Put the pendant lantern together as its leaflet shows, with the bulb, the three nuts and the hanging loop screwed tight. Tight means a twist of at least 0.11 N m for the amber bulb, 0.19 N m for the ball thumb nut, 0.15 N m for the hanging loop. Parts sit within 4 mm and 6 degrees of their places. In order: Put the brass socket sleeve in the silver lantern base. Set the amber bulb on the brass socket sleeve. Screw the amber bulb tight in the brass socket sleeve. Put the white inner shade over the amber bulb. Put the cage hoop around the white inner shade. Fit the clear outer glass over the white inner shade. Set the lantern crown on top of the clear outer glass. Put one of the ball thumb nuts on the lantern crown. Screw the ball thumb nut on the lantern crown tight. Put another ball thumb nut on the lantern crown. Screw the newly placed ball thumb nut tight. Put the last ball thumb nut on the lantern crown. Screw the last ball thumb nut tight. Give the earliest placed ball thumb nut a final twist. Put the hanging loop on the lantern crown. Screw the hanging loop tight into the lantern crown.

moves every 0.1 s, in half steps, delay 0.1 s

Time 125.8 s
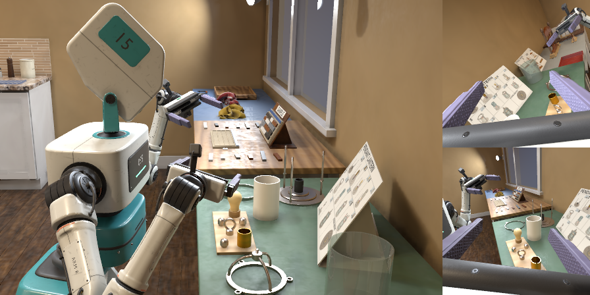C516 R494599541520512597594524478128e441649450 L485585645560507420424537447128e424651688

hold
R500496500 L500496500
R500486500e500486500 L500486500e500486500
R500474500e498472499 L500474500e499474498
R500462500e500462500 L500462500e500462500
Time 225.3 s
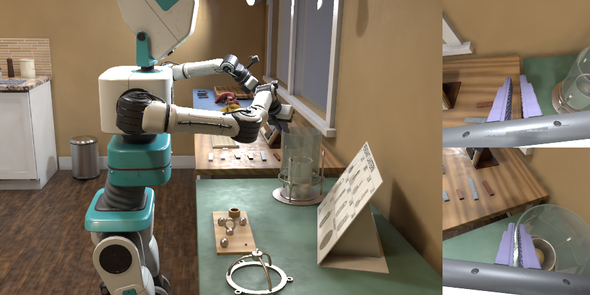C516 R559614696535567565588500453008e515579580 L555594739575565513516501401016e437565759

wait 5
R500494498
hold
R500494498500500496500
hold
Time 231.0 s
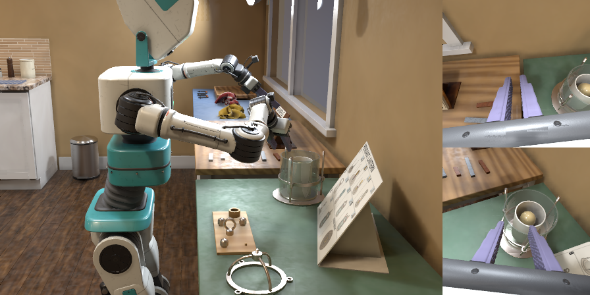C516 R553620667536569563587499451048e515585551 L555594739575565513516501401016e436565759

R480514394498502502500
R478516394496502502500
R478516394
R480514396498502502500
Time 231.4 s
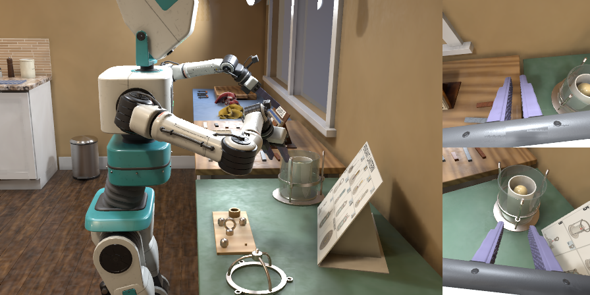C516 R548623643537570562586499449048e508586529 L555594739575565513516501401016e436565759

R478514396
R478512394498502502500
R478512394e422476416
R478514396496500502500e419468423
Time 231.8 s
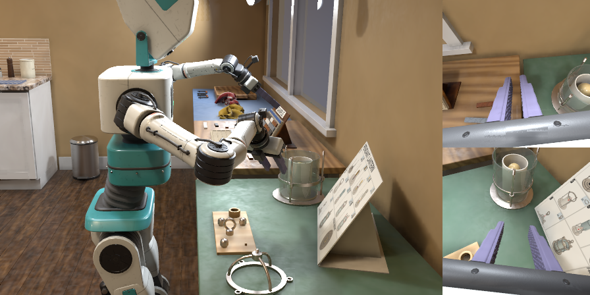C516 R543625620537570560585500448048e494584508 L555594739575565513516501401016e436565759

R480512396496502502500
R480512396
R480512396
R478512396498502502500
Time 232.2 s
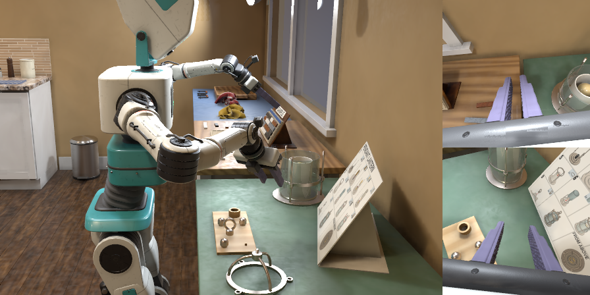C516 R538628596537572559585500447048e474577492 L555594739575565513516501401016e436565759

R478512396
R478512396498502502500
R480512394
R480512396498502500500
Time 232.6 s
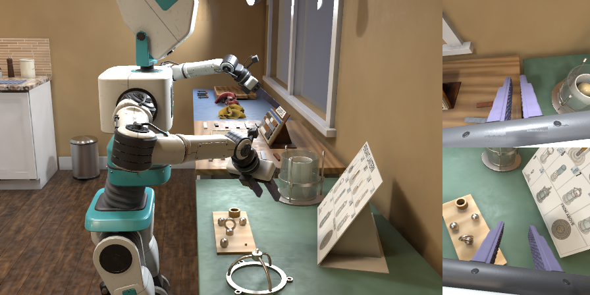C516 R533630573538573558584500445048e452568485 L555594739575565513516501401016e436565759

R478512396e429474498
R480512398498502502500e438480501
R481518404
R483538421496500500500
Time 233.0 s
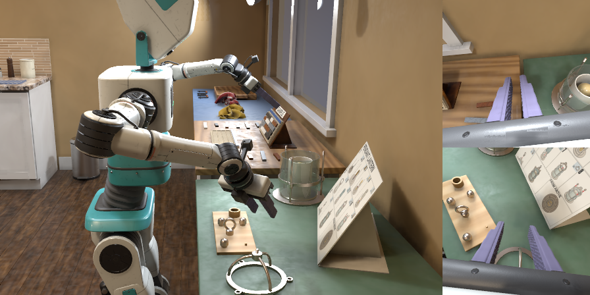C516 R529633549538573556583500444048e436561484 L555594739575565513516501401016e436565759

R488554445
R495552470
R499540490
R500522498
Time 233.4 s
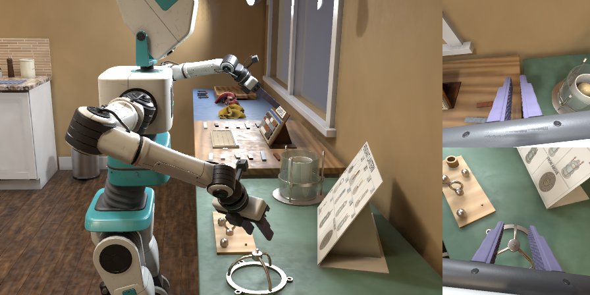C516 R526642536538574556583500444048e434560485 L555594739575565513516501401016e436565759

hold
hold
hold
hold
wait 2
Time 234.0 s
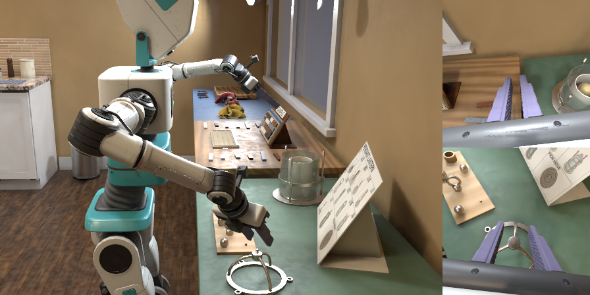C516 R526645536538574555583499444048e435561484 L555594739575565513516501401016e436565759

R500498502
hold
R500500500
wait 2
R502506500
R502510500500502502500
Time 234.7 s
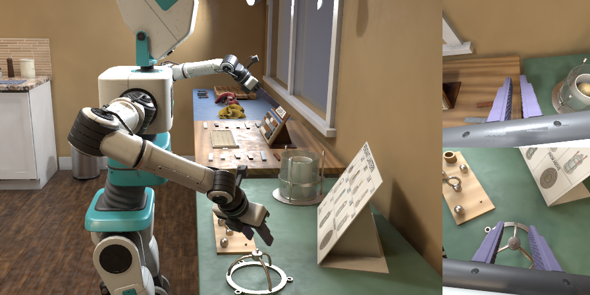C516 R526645536538574555583499444048e435561484 L555594739575565513516501401016e436565759

R500512500
R500510498
R500510498
R500512500
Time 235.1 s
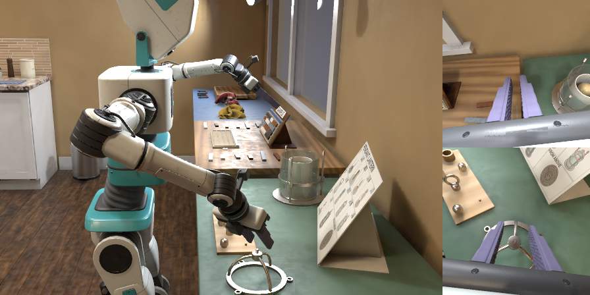C516 R526647536538574555582500443048e436561484 L555594739575565513516501401016e436565759

R500512500
R502512500
R502510500
R500510500
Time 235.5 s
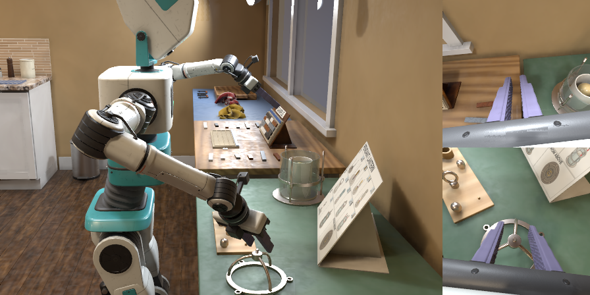C516 R526650536538574555582500443048e437562484 L555594739575565513516501401016e436565759

R500512500
R500512500
R500510498
R500510500
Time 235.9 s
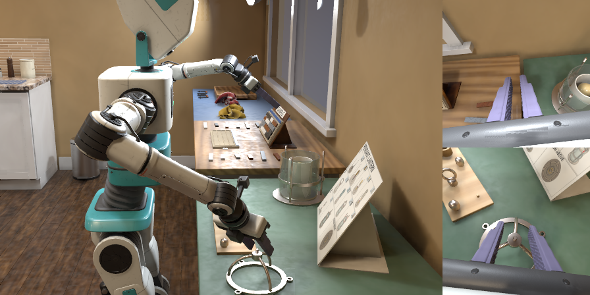C516 R526653536538574555582500443048e439563484 L555594739575565513516501401016e436565759

R500512500
R500512500
R500510500
R500510500
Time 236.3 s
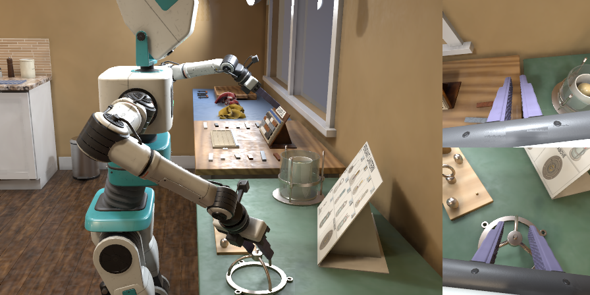C516 R526655536538574555582500443048e440563484 L555594739575565513516501401016e436565759

R500508500
hold
hold
R500500500500502502472
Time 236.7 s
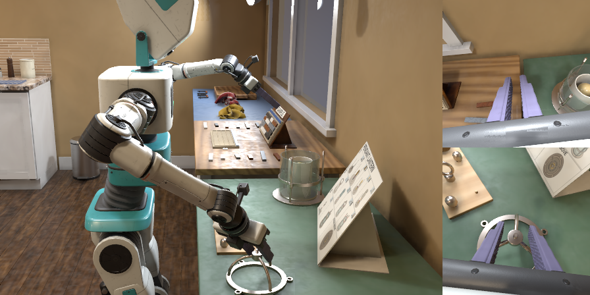C516 R527657536538574555582500443048e441564484 L555594739575565513516501401016e436565759

hold
R498500500500500500500
hold
hold
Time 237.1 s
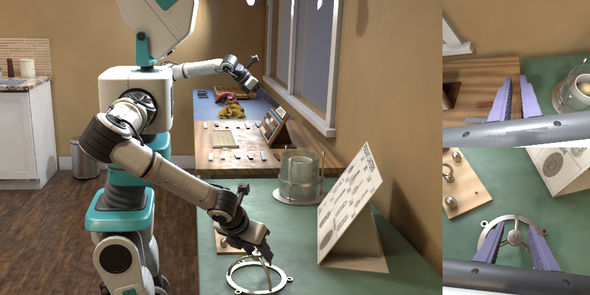C516 R526657536538575555582501442035e441564484 L555594739575565513516501401016e436565759

hold
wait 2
R500482500
R502460502
R508434517
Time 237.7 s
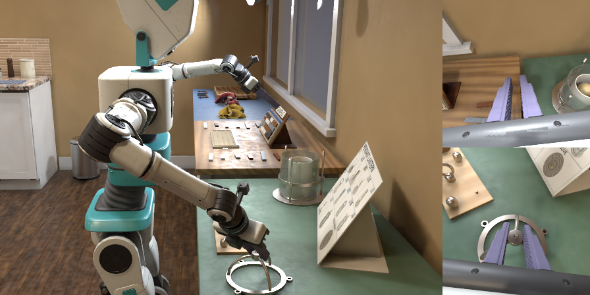C516 R526655536538575555582501442027e440563484 L555594739575565513516501401016e436565759

R511420539
R520432564500498500500
R526450586502496500500
R531460597
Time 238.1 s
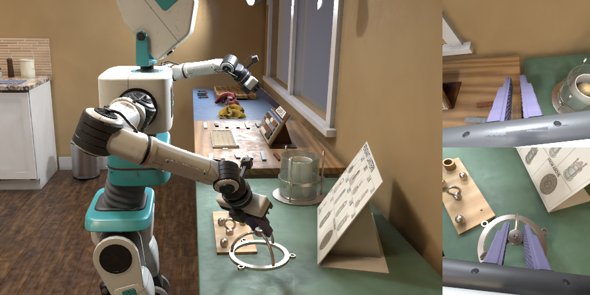C516 R529641544537575554582500443027e438561484 L555594739575565513516501401016e436565759

R530462599502498498500
R530464599
R530464599502498500500
R530464599
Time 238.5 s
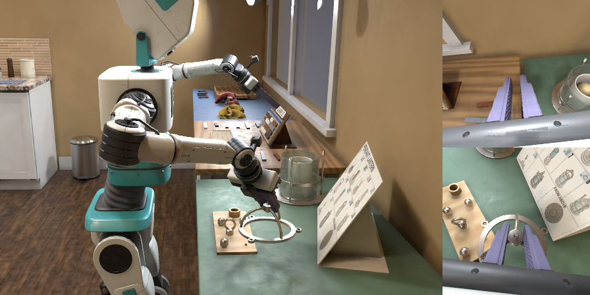C516 R536633566537575555583500444027e451568485 L555594739575565513516501401016e437565759

R532464599502498500500e590528526
R529464597
R529464597500498500500
R527466597
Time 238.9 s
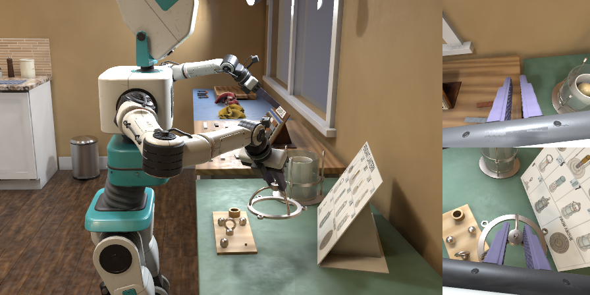C516 R543625588536575556584501446027e472575491 L555594739575565513516501401016e437565759

R529464597502498498500
R529464597502498498500
R529464597502498500500e579494571
R529464597502498500500
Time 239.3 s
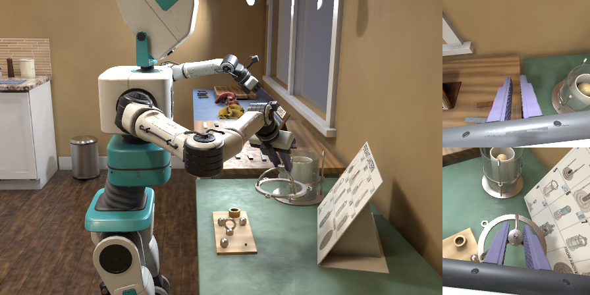C516 R549618610535575556585501447027e493578505 L555594739575565513516501401016e437565759

R529464597
R527464597500498500500
R529464597500496498500
R529464597
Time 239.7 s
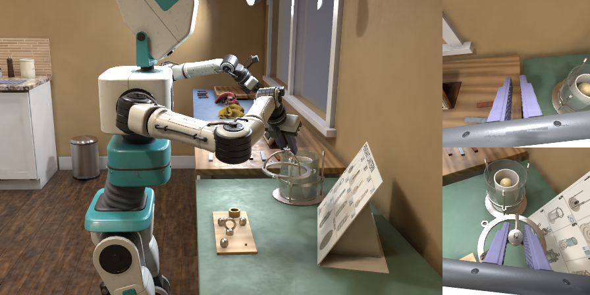C516 R556610632533575557586501448027e508575524 L555594739575565513516501401016e437565759

R529464597502498500500
R529464597502498500500
R529464595
R529464595502498498500
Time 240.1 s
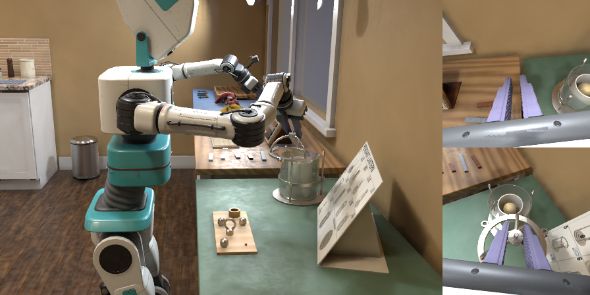C516 R563603654532575558587502450027e517571546 L555594739575565513516501401016e437565759

R529472593
R526502582
R522532564
R514542533
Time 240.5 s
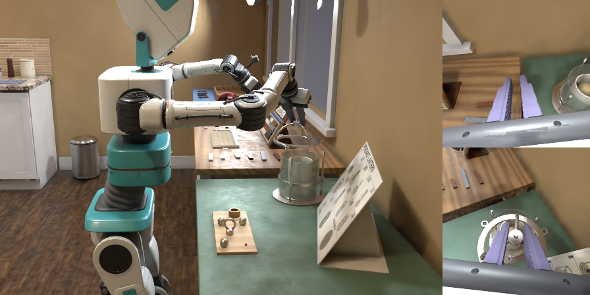C516 R568599674531575558587502451027e518566568 L555594739575565513516501401016e437565759

R505536507500498500500
R502520498500498500500
R500506498
hold
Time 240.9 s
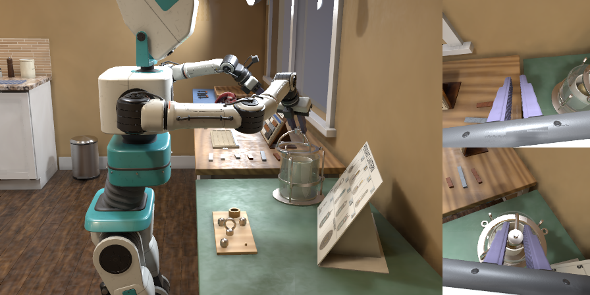C516 R570606679531575559588501452027e517570573 L555594738575565513516501401016e437565759

hold
R507500509
R512504521
R515506528
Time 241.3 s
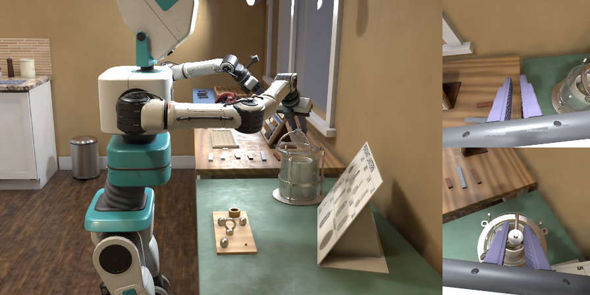C516 R571607680531575559588501452027e517570574 L555594739575565513516501401016e436565759

R516504530
R515502526
R512502521500502498500
R507500511
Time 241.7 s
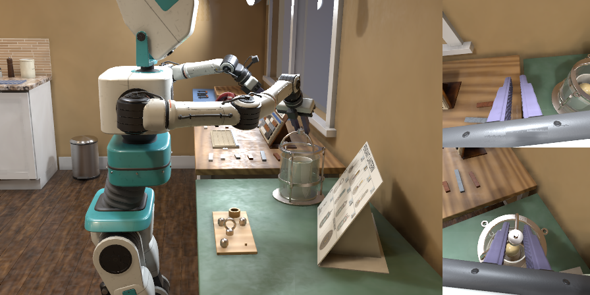C516 R575608686531575558588501452027e515570583 L555594739575565513516501401016e437565759

hold
R500498500
hold
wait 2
R498500500
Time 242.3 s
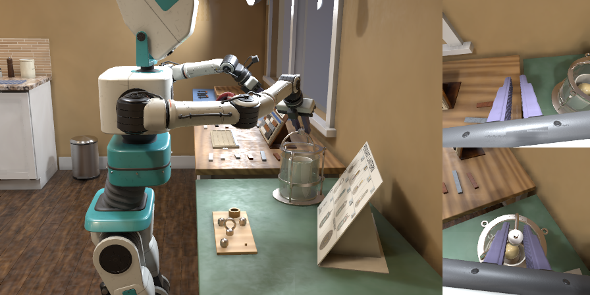C516 R575609688532575558587501451027e515569585 L555594739575565513516501401016e437565759

R496504500
R498508500
R500510498500500502500
R500510498
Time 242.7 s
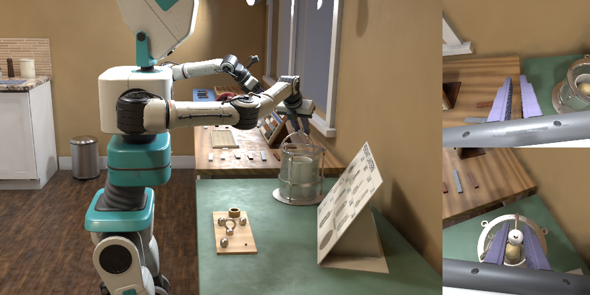C516 R575610688532575558587501451027e515570585 L555594739575565513516501401016e436565759

R498510500
R498510500
R500510500
R500508500
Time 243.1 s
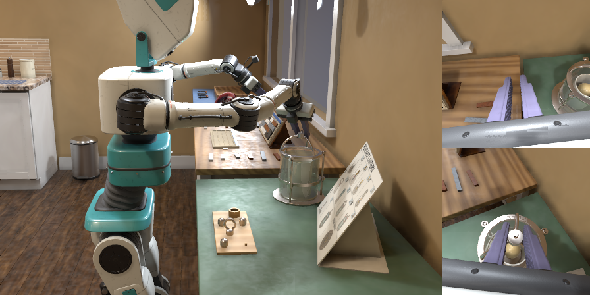C516 R575613688531575558587501451027e515571585 L555594739575565513516501401016e436565759

R500508500
hold
hold
R498500498
